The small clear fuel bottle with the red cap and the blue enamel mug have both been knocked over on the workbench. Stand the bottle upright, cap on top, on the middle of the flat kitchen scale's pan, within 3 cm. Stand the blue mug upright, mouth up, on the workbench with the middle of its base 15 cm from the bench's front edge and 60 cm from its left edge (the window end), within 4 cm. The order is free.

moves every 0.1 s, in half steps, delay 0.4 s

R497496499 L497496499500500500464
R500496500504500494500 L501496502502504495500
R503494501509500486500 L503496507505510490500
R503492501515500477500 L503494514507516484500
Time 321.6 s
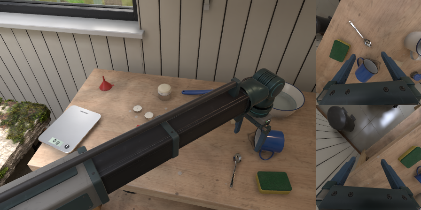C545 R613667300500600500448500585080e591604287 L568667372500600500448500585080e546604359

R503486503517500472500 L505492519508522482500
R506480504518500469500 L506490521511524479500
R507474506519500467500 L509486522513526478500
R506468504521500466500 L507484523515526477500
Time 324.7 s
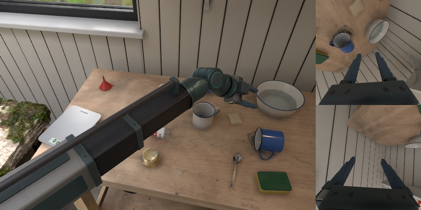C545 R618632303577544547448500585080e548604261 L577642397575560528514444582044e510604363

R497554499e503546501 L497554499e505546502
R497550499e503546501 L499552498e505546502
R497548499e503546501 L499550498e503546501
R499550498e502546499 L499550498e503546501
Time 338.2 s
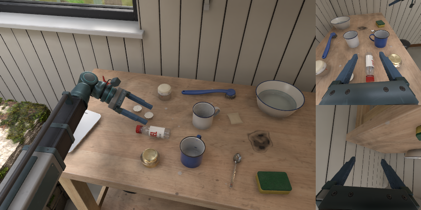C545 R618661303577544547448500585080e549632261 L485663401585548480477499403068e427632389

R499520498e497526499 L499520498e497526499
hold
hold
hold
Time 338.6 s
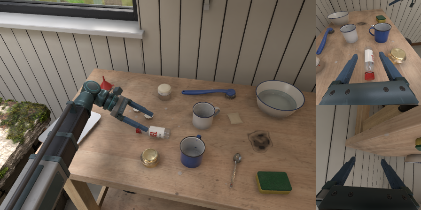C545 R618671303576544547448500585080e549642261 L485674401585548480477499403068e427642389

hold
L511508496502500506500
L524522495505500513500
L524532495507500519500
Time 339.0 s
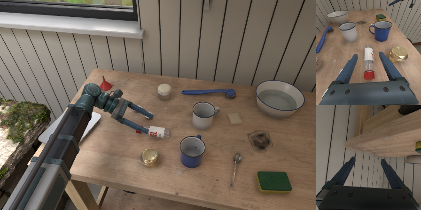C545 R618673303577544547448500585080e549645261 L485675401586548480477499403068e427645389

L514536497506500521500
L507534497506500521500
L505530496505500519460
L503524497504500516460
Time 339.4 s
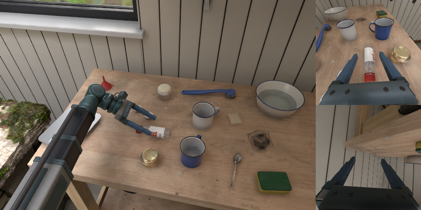C545 R618673303577544547448500585080e549645261 L489680401582555481477500403068e432645388

L501518497502500512460
L499510498
L499502498501500502460
L499498498501500502460
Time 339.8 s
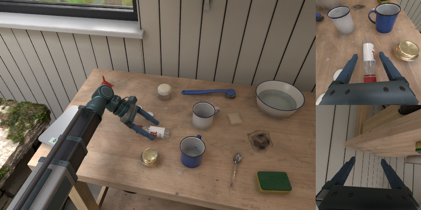C545 R618673303577544547448500585080e549645261 L490687400574566483477500403068e438645387

L499498498500500500490
L499498498500500500490
L499498498500500500490
hold
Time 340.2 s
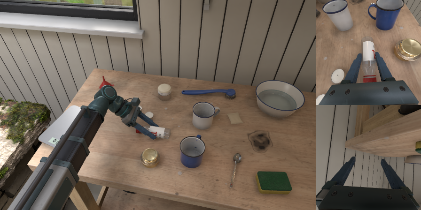C545 R618673303577544547448500585080e549645261 L491688400572568483477500403041e439645386

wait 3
R497492499 L499494498
R497480499e500484500 L499482498e501484497
R499462498e499468498 L499464498e499468498
R499448496e499456498 L499446498e497456499
R499440496e497454497 L497438499e494454500
R499440498e497454499 L497440499e495454498
R499444498e499454498 L499444498e497454499
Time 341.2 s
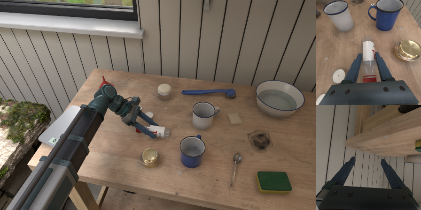C545 R618671304577543547448500585080e549644261 L491686400571568483477500403041e439644386

R499454498e501454502 L499454498e503454497
R497470499e503466501 L499468496e505466496
hold
L499498498
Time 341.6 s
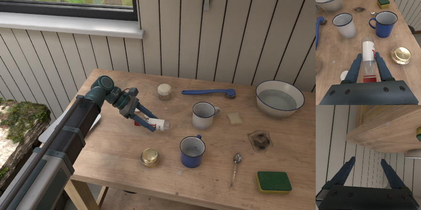C545 R618660303577542547448500585080e548634261 L490675401573567483477500403041e438634387

hold
hold
R499496496
L493496498506502498500
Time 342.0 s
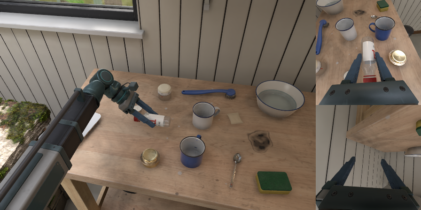C545 R618655303577544547448500585080e549627261 L490670400571568483477500403041e439627386

L483496500514504497500
L471498503520508497500
L463498504526512496500
L456496504530514495500
L454496503533516496500
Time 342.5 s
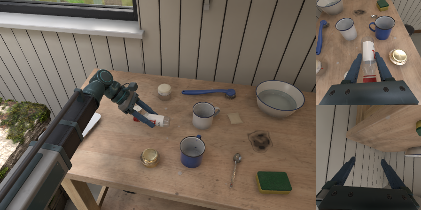C545 R618655303577544547448500585080e549628261 L490670401572568484476503403041e439628386

L452498503535516497500
L453498505536516499500
L453498505536516499500
L453496505534516500500
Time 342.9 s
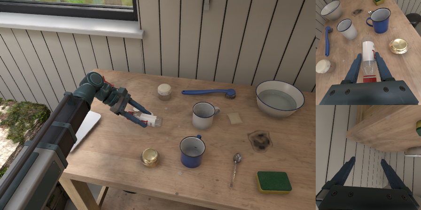C545 R618655303577544547448500585080e549627261 L481670402573568492467525409041e430627382

L453496505535516502500
L453498505536516503500
L452498503536516503500
L452496503534516504500
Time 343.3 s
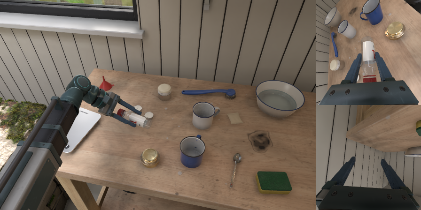C545 R618655303577544547448500585080e549627261 L472670403573568500458545421041e424627378

L453496505534516506500
L453496505534516506500
L454494503534516506500
L453492505534516506500
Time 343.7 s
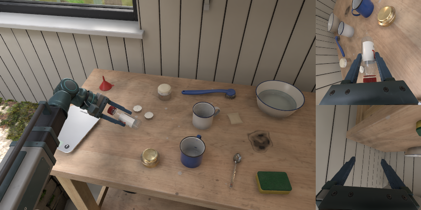C545 R618655303577544547448500585080e549627261 L462670404573568509449562440041e416627374

L453492505536516505500
L453490505534514506500
L455488505535514508500
L455488505535514508500
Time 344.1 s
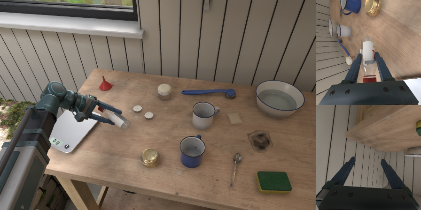C545 R618655303577544547448500585080e549627261 L453670406572567517441572464041e409627370

L455486505535514508500
L455486505535512508500
L455486505536512510500
L455488505535512512500
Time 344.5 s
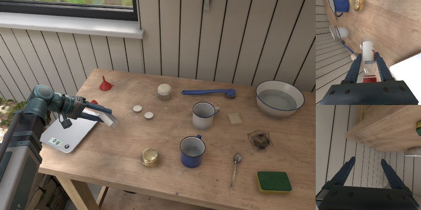C545 R618655303577544547448500585080e549627261 L443668407572565526435576490041e401627366

L455490505534512515500
L455490505534512515500
L453492505532512518500
L453494505531512518500
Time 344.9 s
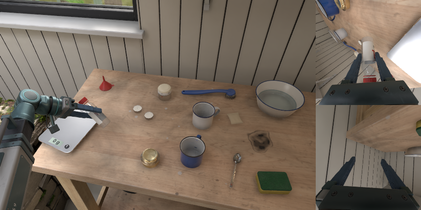C545 R618655303577544547448500585080e549627261 L433666409571561536431571515041e394627362

L455494505531510520500
L454496503530510523500
L454496503530510523500
L453498505528512523500
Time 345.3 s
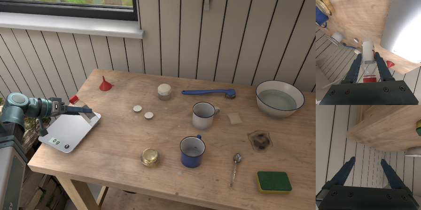C545 R618655303577544547448500585080e549627261 L424665410567559544426556537041e388627358

L455500505527512526500
L453502505525510527500
L457506506522510528500
L462514506516510530500
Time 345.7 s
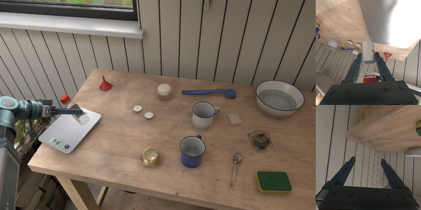C545 R618655303577544547448500585080e549627261 L414664411562558552423534554041e383627355

L473522508506508528500
L488528507493504522500
L500530506488502518500
L503524503488500513500
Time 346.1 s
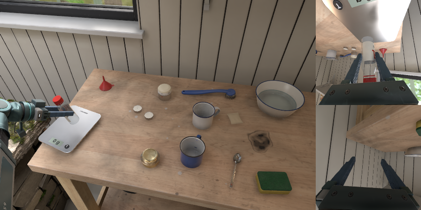C545 R618655303577544547448500585080e549627261 L405666413555561557424509564041e380627353

L503514501492500507500
hold
L500500500498500501500
hold
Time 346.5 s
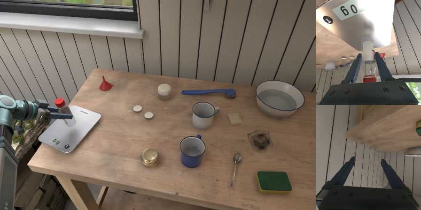C545 R618655303577544547448500585080e549627261 L403672415546571553425500566041e382627357

hold
R500498500 L499498498500500500523
hold
hold
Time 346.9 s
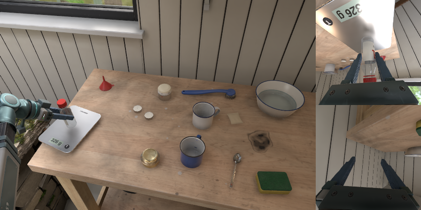C545 R618655303577544547448500585080e549627261 L403673415545573551425500566041e382627358

hold
hold
hold
hold
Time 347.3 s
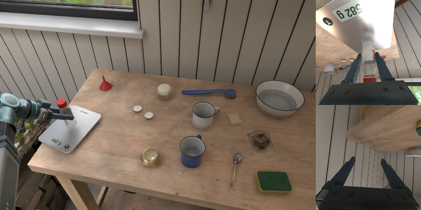C545 R618655303577544547448500585080e549627261 L403673415545573552425500566041e382627358

hold
L491492488503500497512
L476484471506500493500
L461476453511500489500
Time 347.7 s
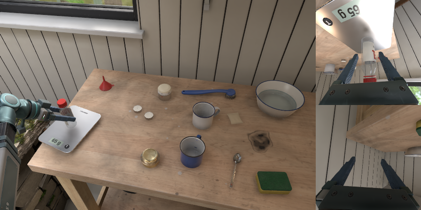C545 R618655303577544547448500585080e549628261 L403673415545573551425500566064e382628358

L452470443513500489500
L452468443513500489504
L458470452514500491500
L470478467509500495500
